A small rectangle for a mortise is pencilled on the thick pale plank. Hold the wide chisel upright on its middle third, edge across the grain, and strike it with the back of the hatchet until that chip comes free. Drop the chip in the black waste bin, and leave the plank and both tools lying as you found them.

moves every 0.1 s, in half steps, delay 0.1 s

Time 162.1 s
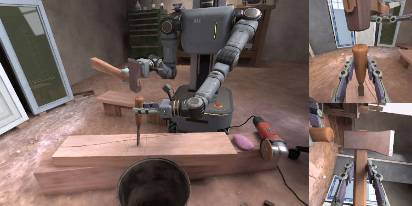C525 R469547418452501412510401494032e524578538 L478579406403509524525499597030e580543452

hold
hold
hold
R503494500497500500500
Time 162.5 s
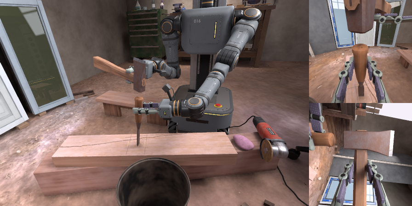C525 R471547418453498412513401495032e525578539 L478579406403509524524499597030e580543452

hold
hold
hold
R498510501
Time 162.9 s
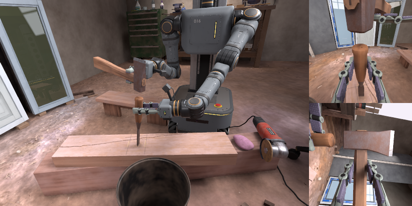C525 R471547418453498412512401496032e526578539 L478579406403509524524499597030e580543452

R497524500
R494532500498500501500
R497528500
R498522501
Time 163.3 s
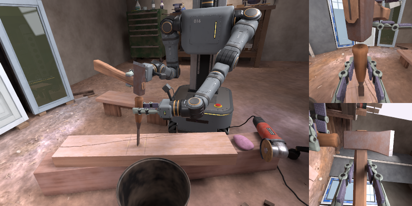C525 R470552418453497412512401496032e524578541 L478579406403509524524499597030e580543452

R498516501
R498512501
R498508501
hold
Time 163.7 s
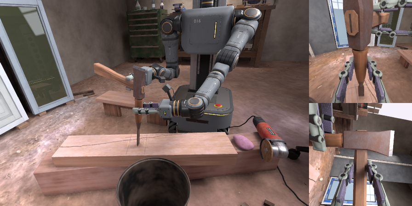C525 R470554418453497412512401497032e523578542 L478579406403508524524499597030e580543452

R500504500
R500504500
hold
hold
L501498502502500499510
